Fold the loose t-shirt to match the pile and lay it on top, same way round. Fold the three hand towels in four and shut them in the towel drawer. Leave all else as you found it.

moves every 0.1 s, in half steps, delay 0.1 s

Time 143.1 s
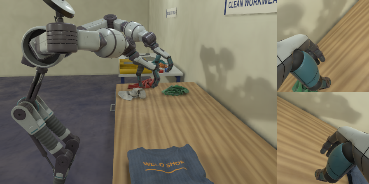C517 R514581585500600500599500489050t522523653i530593655m505593654e425510491 L548581692500600500404500529050t522477653i529407654m506406655e444498780

B502536500
B502535500
B501534500
B501532500
B501531500
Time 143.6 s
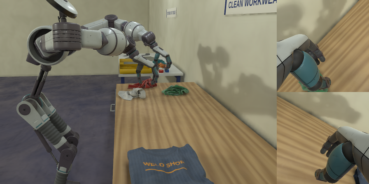C517 R514581604500600500599500489050t522523653i530593655m505593654e425510510 L548581711500600500404500529050t522477653i529407654m506406655e444498798

B502530500
B502529500
B501528500
B501526500
B501525500
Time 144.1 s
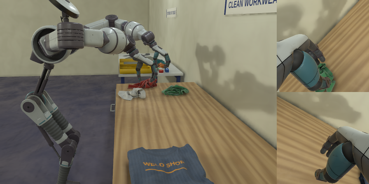C517 R514581619500600500599500489050t522523653i530593655m505593654e425510525 L547581726500600500404500529050t522477653i529407654m506406655e443498813

B501523500
B501522500
B501520500
B501518500
B500517500
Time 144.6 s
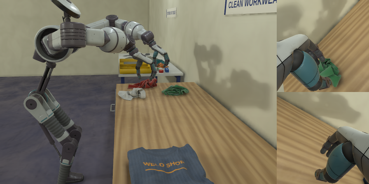C517 R513581631500600500599500489050t522523653i530593655m505593654e425510537 L547581738500600500404500529050t522477653i529407654m506406655e443498825

B500516500
B501514500
B501512500
B500510500
B500508500
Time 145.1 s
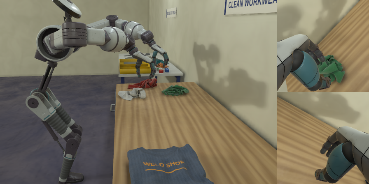C517 R513581639500600500599500489050t522523653i530593655m505593654e424510545 L547581746500600500404500529050t522477653i529407654m506406655e443498833

B500506500
B500505500
B500504500
hold
hold
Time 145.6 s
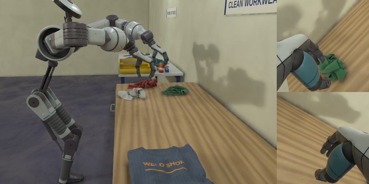C517 R513581642500600500599500489050t522523653i530593655m505593654e424510548 L547581749500600500404500529050t522477653i529407654m506406655e443498836

hold
hold
E505500
E523500
E546500
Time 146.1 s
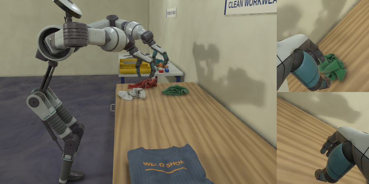C517 R513581642500600500599500489050t522523653i530593655m505593654e424510548 L547581749500600500404500529050t522477653i529407654m506406655e443498836

E559500
E551500
hold
hold
hold
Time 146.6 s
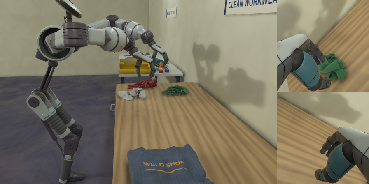C517 R513581642500600500599500489050t522523653i530593655m505593654e424510548 L547581749500600500404500529050t522477653i529407654m506406655e443498836

hold
hold
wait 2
B495500500
B482500500
B465501501
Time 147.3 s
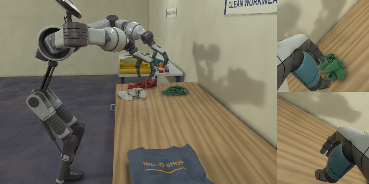C517 R512582642500600500599500489050t522523653i530593655m505593654e424510548 L546582749500600500404500529050t522477653i529407654m506406655e442498836

B453501501
B451501501
B458501500
B474501500
hold
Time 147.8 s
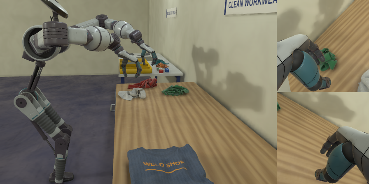C517 R488579641501600500599499489050t522522653i530593655m505593654e403510547 L521579749501600500404501529050t522477653i529407654m506406655e421498836

hold
hold
hold
hold
hold
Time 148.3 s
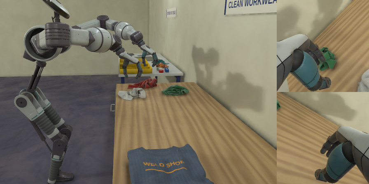C517 R490582642500600500599500489050t522522653i530593655m505593654e401510547 L524582749500600500404500528050t522477653i529407654m506406655e419498836

hold
hold
hold
hold
R495500505500496500500t500501500i500498500m500499500 L492502501t500499500m500502499
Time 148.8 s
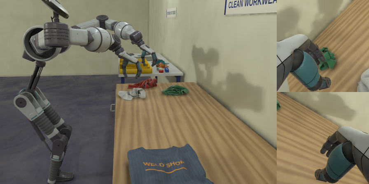C517 R490581642500600500599500489050t522522653i530593655m505593654e401510547 L523582749500600500404500528050t522477653i529407654m506406655e419498836

R494504513500492500500i500499500m501500500 L486506502t500496500i500504500m500504499
R497510520500488500500t500507499i500496499m500498499 L483512503t500494499i500503500m500502499
R500514524500484500500t500501500i500499500m500499500 L483514503500502500500t500499500i500500501m500501500
R499514528500482498500t500501500 L479518505t500499500i500501500m500501500
R495516532502480498500t500509499i500494500m500497500 L475520504500502500500t500493499i500505499m500502500
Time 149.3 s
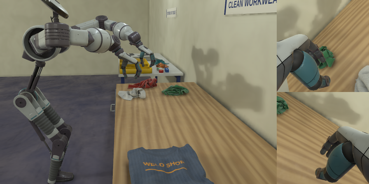C517 R489583646500600499600500499045t522526653i530591654m506592654e402510548 L519584749500600500404500529044t522474653i529409655m506409654e418499837

R492516535502476500500t500500501i500499500m500499500 L471520505t499500500i500502500m500500501
R493520539502474500500t500502500i500498500m500499500e515502509 L466522507500502500500t500497500i500502500m500501500e483504517
R495520544502472500500t500496500i500502500m500499500e516496511 L464524506t500503501i500498501
R494522546502472498500t500498500 L464528506498502500500m500501500
R495522544502472498500 L464528506498502500500
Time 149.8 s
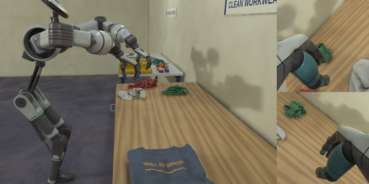C517 R488588656501600500598499521041t521528653i530588654m506590654e406511550 L511589751501600500405501531040t521472653i529411655m506411654e414501842

R493522543502470500500 L464526506500504500500
R493522543502470500500 L464526506t500501500
R495522544502472498500 L464528506500502500500
R495522544502472498500e525498520 L464528506
R495522544502472500500 L464526506498502500500
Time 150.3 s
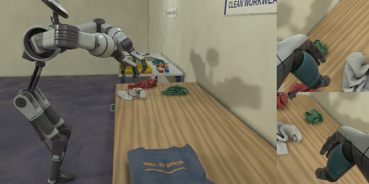C517 R486594667501600501589498545042t521526653i530589654m506589654e411513554 L502596752502600500405502533042t521473653i529411655m506411654e409505847

R493520543502470500500 L464526506498504500500
R493524543500470500500 L462528508e481512519
R495522544500472498500 L464526506500502498500
R494522546502472500500e530496525 L464526506
R495520544502472500500 L464526506500502500500
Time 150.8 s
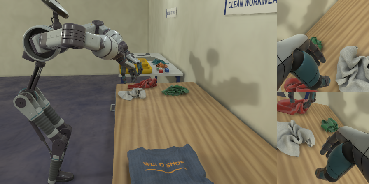C517 R485600679502600501574498567042t521526653i530589654m506589654e419513559 L493603754503600499406503535042t521473653i529411655m506411654e404509852

R495520544502472500500 L464526506
R493524543502470500500 L462530508500504500500
R495520542502470498500 L464528506
R495520540502472498500e529494531 L464528506500504500500
R496520536502472500500e531496536 L466528507
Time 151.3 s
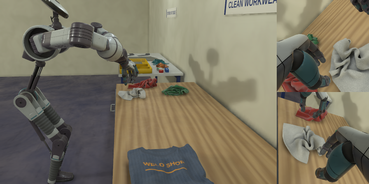C517 R483605690502600503554497584042t521526653i530589654m506589654e427512567 L484610756503600499407503537042t521473653i529411655m506411654e399514856

R496520534502472500500 L467530505
R497522532500472500500 L469532505500502500500
R496528536500472500500 L469536503
R497534542500474500500 L471536501e490518509
R496548548502476500500e537534543 L475536502e493516507
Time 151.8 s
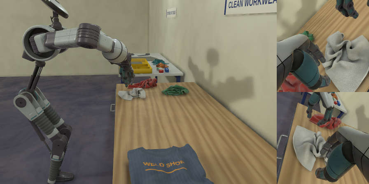C517 R482611700501600503531497595042t521526653i530589654m506589654e435513575 L475618757503600499408504538042t521473653i529411655m506411654e395520859

R498552548502478500500 L480536501e495520505
R499554540500480500500 L482532501e495520503
R498552534500482500500 L484532499e497520504
R500546526502484500500 L488526500e500516500
R500540522502486500500 L488524498e502514498
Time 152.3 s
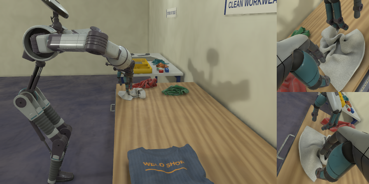C517 R482624711500600503513497599042t521526653i530589654m506589654e443523586 L470627757503600499408503538042t521473653i529411655m506411654e394525860

R501532518500488498500 L492518499
R499526516500490498500 L492516499
R500514510 L496508501
hold
hold
